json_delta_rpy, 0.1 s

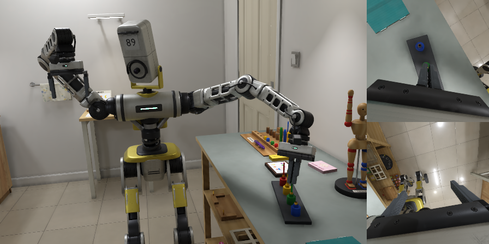R 282 -289 398, 0 0 -100, 0 -100 0, 110. L 579 452 100, 26 -26 -93, -70 -71 0, 4. Base. Camera 1483 -9 559, -96 11 -24, 13 99 -5

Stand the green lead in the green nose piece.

{"left": {"grip": 0.16}}
